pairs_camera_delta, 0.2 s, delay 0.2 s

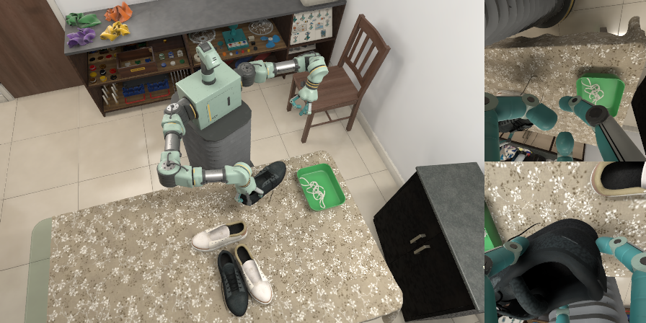R 30 144 1455, 16 40 90, -94 -22 27, 90, tips 0 -57 146, 45 23 146, -47 22 147. L 299 -245 1568, -20 74 64, 73 -32 60, 9, tips 0 0 146, 16 -9 109, -16 -10 109. Base. Camera 1564, -1 -52 -85

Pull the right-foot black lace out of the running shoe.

R: position x=+0 y=+2 z=-1 rotation rx=+0.4 ry=+0.3 rz=-0.2 grip=-15 thumb thumb_x=-1 thumb_y=+28 thumb_z=-3 index index_x=-18 index_y=-14 index_z=-4 middle middle_x=+30 middle_y=-25 middle_z=-10 | L: position x=-51 y=+89 z=-44 rotation rx=+1.9 ry=-0.8 rz=+0.2 grip=+1 index index_x=+0 index_y=+0 index_z=+0 middle middle_x=+0 middle_y=+0 middle_z=+0 | base forward=+0 left=+0 turn_left=+0.0
